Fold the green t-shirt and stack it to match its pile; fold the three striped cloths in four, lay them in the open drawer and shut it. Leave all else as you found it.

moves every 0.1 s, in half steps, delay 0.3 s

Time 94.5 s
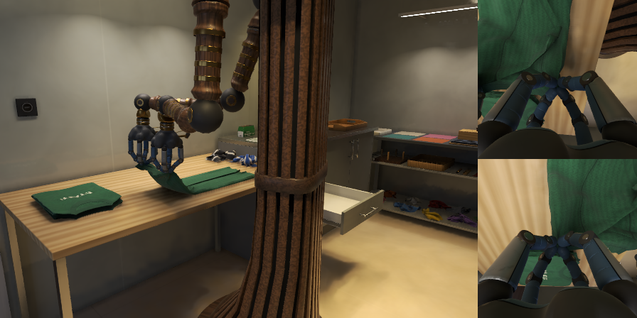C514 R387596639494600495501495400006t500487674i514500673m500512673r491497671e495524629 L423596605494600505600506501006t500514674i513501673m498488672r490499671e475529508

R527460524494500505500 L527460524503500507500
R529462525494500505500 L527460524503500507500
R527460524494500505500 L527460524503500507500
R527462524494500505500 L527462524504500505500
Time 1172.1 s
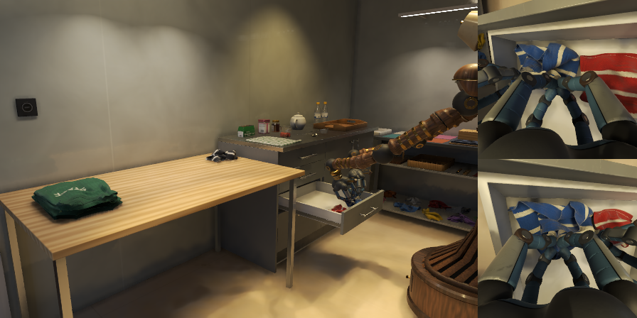C514 R706694808499591459400498499010t500484673i512499671m500514672r488499671e801597803 L687694788549586511504511401006t500513673i511500671m499488672r491503671e696598691

R505438493497500500500 L505440493497500498500
R506438492496500499500 L507438493496500499500
R506440495 L506438495
R506440495496500499500 L506438495497502498500e482478497
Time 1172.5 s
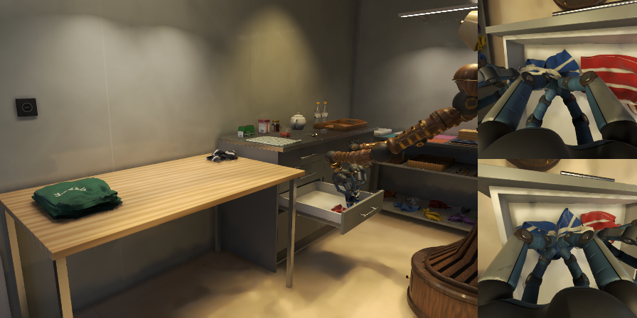C514 R706682808498589455400498499010t500484673i512499671m500514672r488499671e804595808 L686682788549587508503507400006t500513673i511500671m499488672r491503671e692595688

R506440492m500471478 L505438493
R505438493497498500500 L505438493
R505438493496498499500e500480514 L506438492497502500500
R506438495496500499500e498480516 L506438492496502499500
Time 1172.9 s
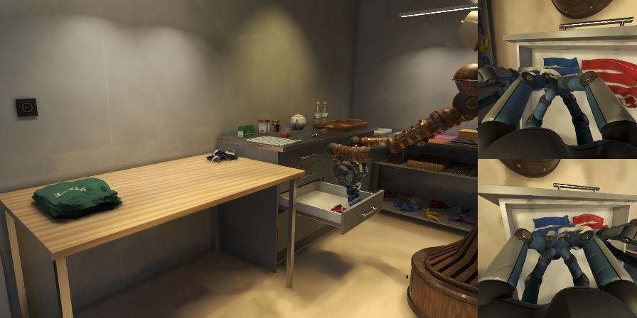C514 R707669807498588453400498500010t500484673i512499671m500514672r488499671e808595811 L687669786549587506503505400006t500513673i511500671m499488672r491503671e688593684

R506442495e499484512 L506444495
R503466495 L504466498
L501488498498500499500
hold
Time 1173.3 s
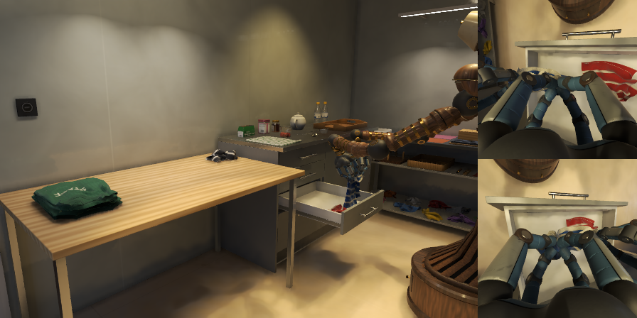C514 R707655805498587452400498500010t500484673i512499671m500514672r488499671e811592814 L688655785549587504502503400006t500513673i511500671m499488672r491503671e684589682

R503498500497500500500
hold
hold
R502498497
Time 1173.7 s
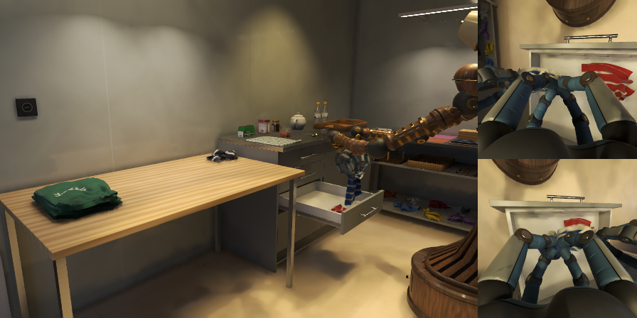C514 R708651805498587451400498500010t500484673i512499671m500514672r488499671e811591815 L688651784549587503502502400006t500513673i511500671m499488672r491503671e684588682

R503498495 L504498498 B501500500
R506498495 L506498495 B503501500
R508500496 L507498493 B504501500
R509500494 L507498493 B505501500
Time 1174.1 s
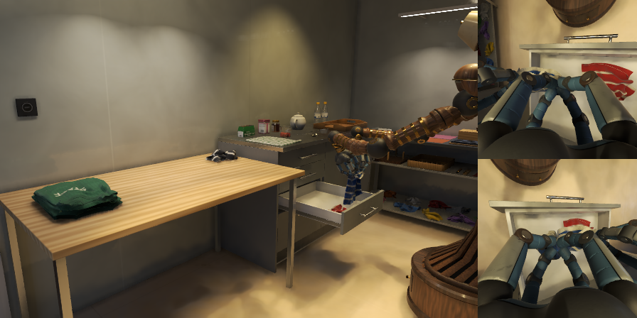C514 R708651805498587450400498500010t500484673i512499671m500514672r488499671e811592815 L688651785549587503502502400006t500513673i511500671m499488672r491503671e684588682

R511498491 L511498491 B506500500
R514498490 L514498490 B507500500
R515498489 L515500489 B509501500
R516498487 L518500486 B510501500
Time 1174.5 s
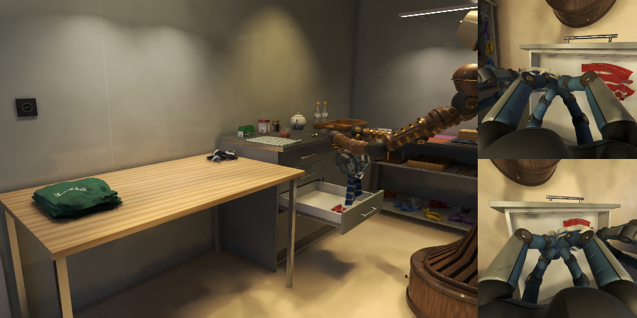C514 R708651805498587450400498500010t500484673i512499671m500514672r488499671e811593816 L688651784549587503502502400006t500513673i511500671m499488672r491503671e682589681

R518500486 L519500484 B511501500
R522500483 L519498484 B512501500
R523498482 L522496483 B513502500
R523498482 L523498482e500506486 B513502500
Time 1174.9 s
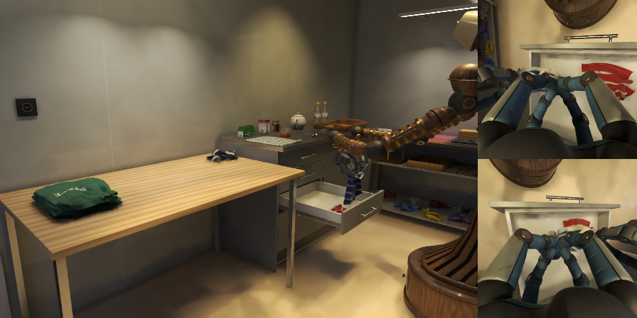C514 R708651805498587450400497500010t500484673i512499671m500514672r488499671e811595818 L688651784549587503502503400006t500513673i511500671m499488672r491503671e680591681

R523498482 L524500480 B514501500
R524498480 L524498480 B514501500
R526498481e518508498 L526498481 B515502500
R525498479 L527498480 B516502500
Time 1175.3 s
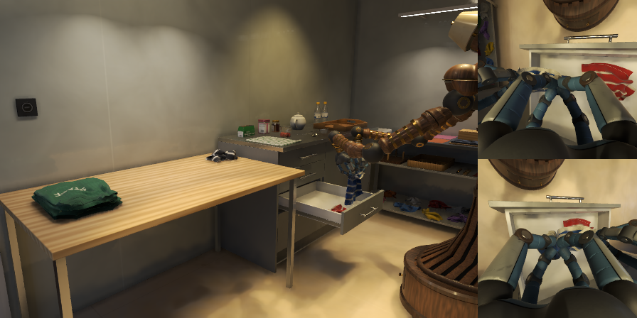C514 R708651805498587450400497500010t500484673i512499671m500514672r488499671e812599820 L688651784549587503502503400006t500513673i511500671m499488672r491503671e676594680

R525498479 L526500477 B516501500
R527500480 L525500479 B516501500
R529498479 L527498480 B516502500
R528498478 L528498478 B516502500
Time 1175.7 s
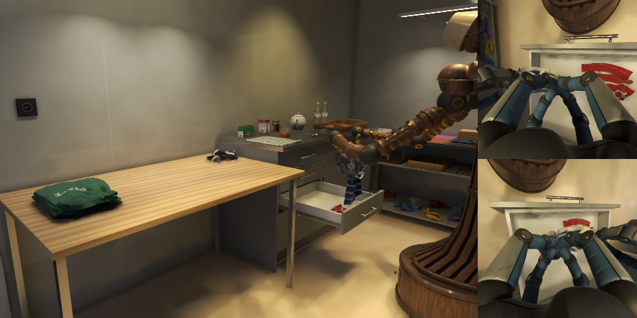C514 R708651805498587450400497500010t500484673i512499671m500514672r488499671e812603823 L688650784549587503502503400006t500513673i511500671m499488672r491503671e673597679

R526500477 L528498478 B516502500
R525500479 L527498480 B516502500
R526498481 L525498479e503508485 B516501500
R527498480 L524498480 B516501500
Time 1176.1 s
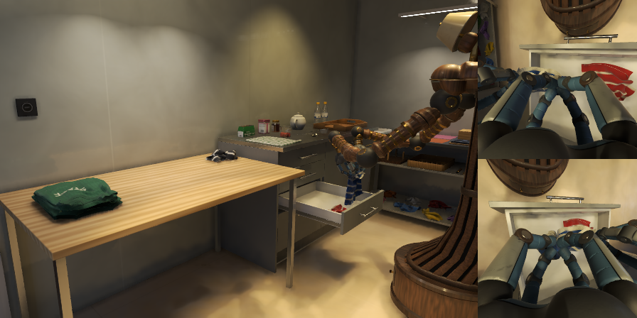C514 R708651805498587450400497500010t500484673i512499671m500514672r488499671e812607825 L688651784549587503502503400006t500513673i511500671m499488672r491503671e669601679

R526498481 L523498482 B515502500
R523498482e512506496 L526500481 B514502500
R521498481 L523498482 B513501500
R522498483 L520498482 B512501500
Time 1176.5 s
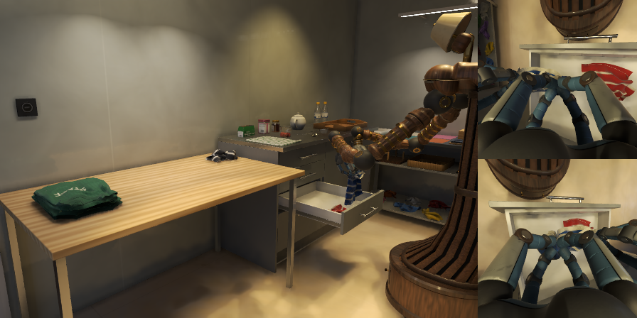C514 R708651805498587450400497500010t500484673i512499671m500514672r488499671e811611827 L688651784549587503502503400006t500513673i511500671m499488672r491503671e665604679

R520500485 L519498484 B512501500
R518500486 L518498486 B511501500
R515498486 L516500487 B510501500
R515498489 L515500489 B509501500
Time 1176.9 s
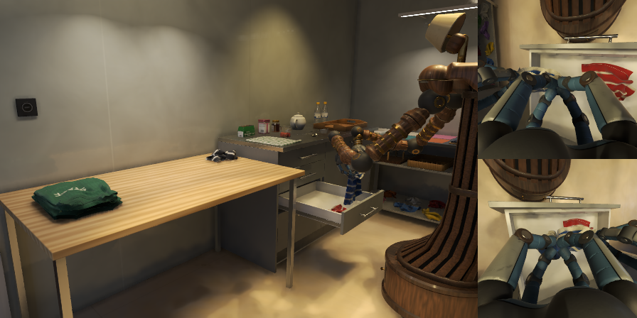C514 R708651804498587450400497500010t500484673i512499671m500514672r488499671e810614829 L688651784549587503502503400006t500513673i511500671m499488672r491503671e663607679

R514498490 L513498489 B507501500
R511498491 L510498493 B506501500
R509498491 L510498493 B505500500
R506500495 L509498494 B504500500
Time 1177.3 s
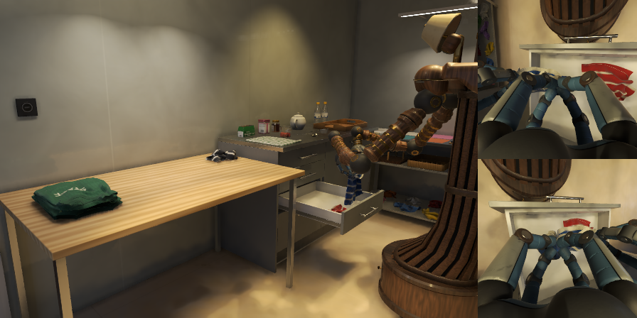C514 R708651805498587450400497500010t500484673i512499671m500514672r488499671e810616829 L688651784549587503502503400006t500513673i511500671m499488672r491503671e661609680

hold
R504498498 B501500500
hold
L501500498
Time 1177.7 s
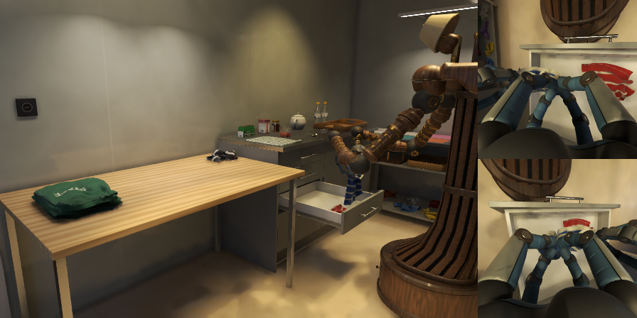C514 R708651805498587450400498500010t500484673i512499671m500514672r488499671e809617829 L688651784549587503502503400006t500513673i511500671m499488672r491503671e661610680

L501500498
hold
hold
hold
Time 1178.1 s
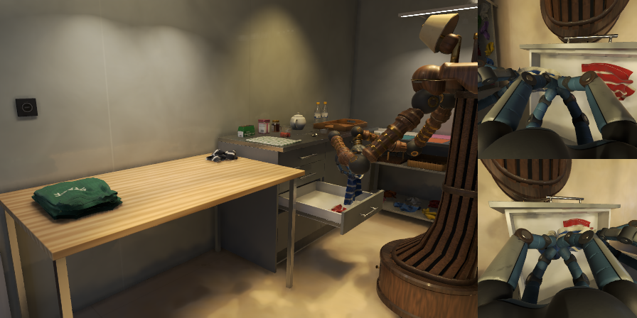C514 R708651805498587450400498500010t500484673i512499671m500514672r488499671e809617829 L688651784549587503502502400006t500513673i511500671m499488672r491503671e660610680

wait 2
R495514507e498486516 L495514507e484486506
R488530514e498474533 L490530515e474474509
R486536517e496470537 L486534520e482482514
R484534518502500501500e494472533 L486534520e496494517
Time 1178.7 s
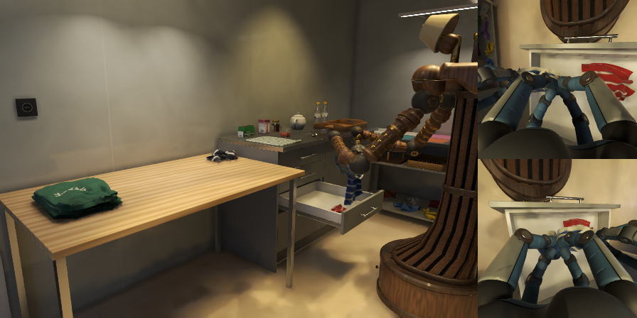C514 R708651805498587450400498500010t500484673i512499671m500514672r488499671e809617829 L688651784549587503502502400006t500513673i511500671m499488672r491503671e661610680

R481528523503500502500e487478522 L478530524503498502500
R472524529504500505500e481486513 L470524528504498505500
R468524531504502505500 L466522530504498505500
R467524533504502505500 L467524533504498505500
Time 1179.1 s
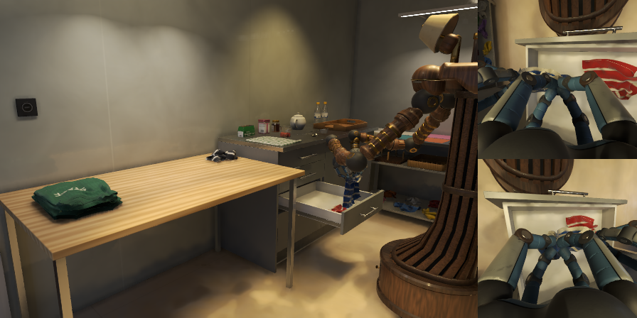C514 R704658808498587450400498499010t500484673i512499671m500514672r488499671e809611837 L685658788550587503502502400006t500513673i511500671m499488672r491503671e657607683

R468522534507502505500 L470524532505498506500
R468522531507502505500 L468522531505498506500
R466522530509502509500 L465522532509498509500
R464524533511504513500 L465524532510498510500e507504517
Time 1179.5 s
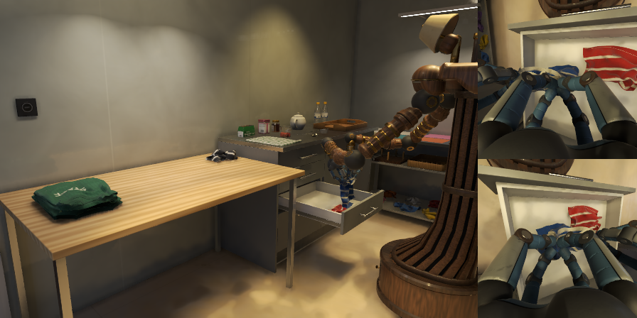C514 R697664815496588452400495500010t500484673i512499671m500514672r488499671e804609839 L678664796547588505503504400006t500513673i511500671m499488672r491503671e656605688

R464524533511504513500e484504491 L464524531511496513500
R465524532512504511500 L464524533511496513500
R465524532512504511500 L464524533512496511500
R464524533512502511500 L465524532512496511500
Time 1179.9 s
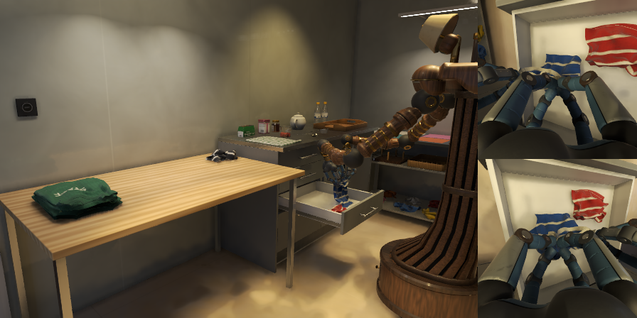C514 R689670823490590457401490501010t500484673i512499671m501514672r488499671e800607839 L670670803543590510503510401006t500513673i511500671m499488672r491503671e656605693

R465524529514504515500 L466524530514496515500
R466524527516504516500 L466524530516496516500
R468526528516504516500 L468526528516496516500
R468524528516504516500 L468526528516494516500
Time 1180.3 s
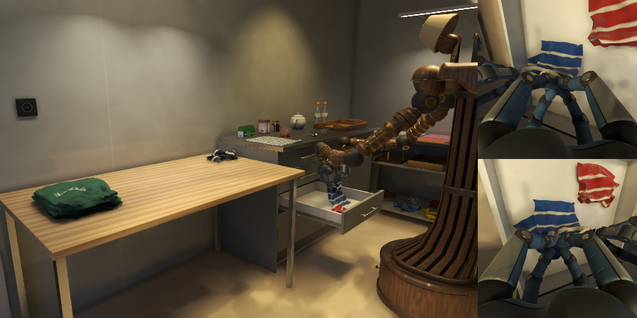C514 R680676831483592465402482502010t500484673i512499671m501514672r488499671e796607838 L661676811535592518505518402006t500513673i511500671m499488672r491503671e657605696

R468526528516506516500e497504493 L468526528516494516500e506506502
R469524527516506516500 L470522525514496515500
R481512516 L481512516509498511500
L495502504
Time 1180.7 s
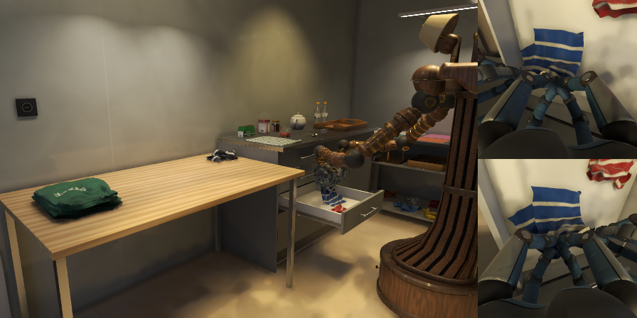C514 R672682838472593475404471502010t500484673i512499671m501514672r489499671e795609836 L653682818524593529505529404006t500513673i511500671m499488672r491503671e659607696

L501498498502498501500
R504498498502500501500
hold
hold
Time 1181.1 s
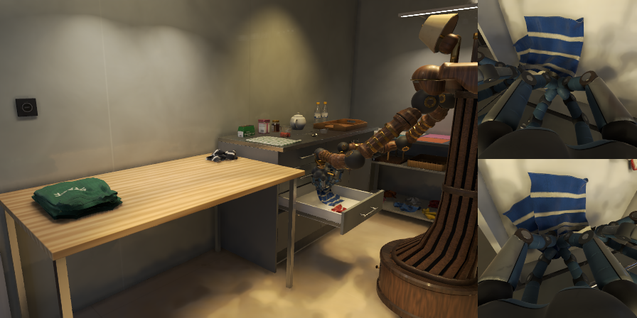C514 R667686842465592482406465502010t500484673i512499671m501514672r489499671e794609835 L648686822517592535504535407006t500513673i511500671m499488672r491503671e660607696

hold
R500500500
L502498501
R500498500
hold
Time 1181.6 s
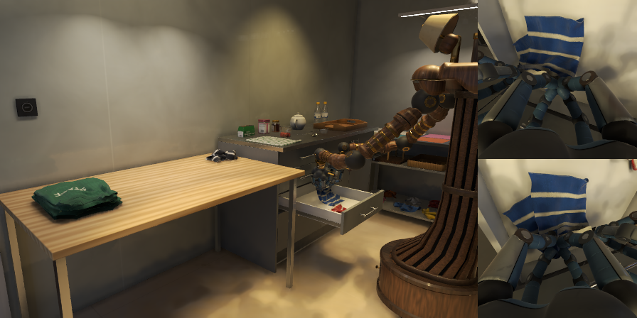C514 R667686842465592483407464502010t500484673i512499671m501514672r489499671e795609835 L648686822516592536504536407006t500513673i511500671m499488672r491503671e660607696

hold
hold
R505508496500500503500 L507508497503500502500
R510518497502500504500 L512518496
R512520496505502503500 L514522498503498502500
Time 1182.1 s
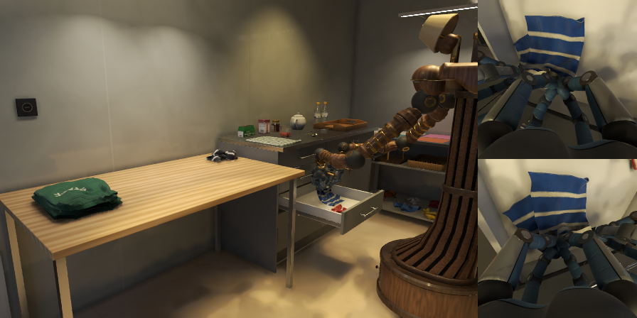C514 R667686842465592483407464502010t500484673i512499671m501514672r489499671e794609835 L648686823516592536504536407006t500513673i511500671m499488672r491503671e660607696

R512520496 L510520497504498505500
R513522492503500500500 L513520492503500500500
R514520490502500497500 L514520490503500495500
R514520490502500494500 L513520489503500495500
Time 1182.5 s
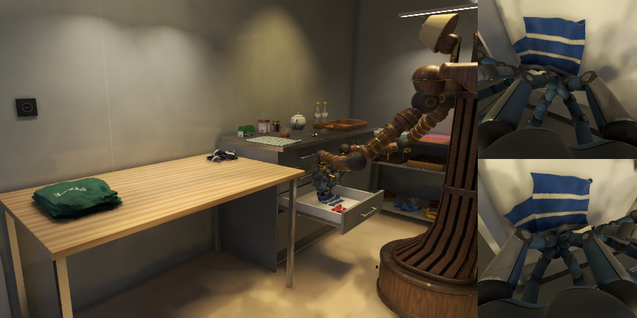C514 R669689842463591485407462502010t500484673i512499671m501514672r489499671e797612833 L650689822515591538504537407006t500513673i511500671m499488672r491503671e662610695

R514520490503500492500 L513520489502502494500
R514520488503500492500 L514522490502502494500
R515520489503500492500 L515522489502502494500
R516522487501500488500 L516522487503502490500
